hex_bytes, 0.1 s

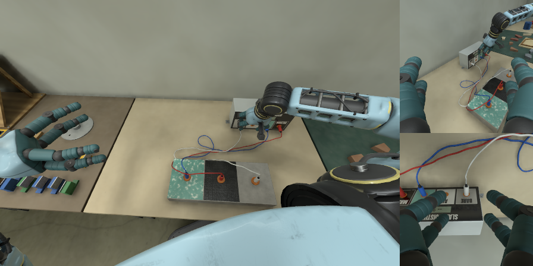R 208 468 381, 2 93 36, -100 0 7, 51, tips 18 -33 131, 19 34 131, -19 34 131, -19 -34 131. L -242 248 181, 78 16 61, 61 4 -79, 112, tips 19 66 131, 19 -66 131, -19 -66 131, -19 66 131. Base. Camera 649, 0 81 58, 100 0 0

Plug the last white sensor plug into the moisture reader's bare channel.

8008008008008008008AF8008008008008008008008008008008008007FF7FD803800800800000800800800800800800800800800800800800800800800
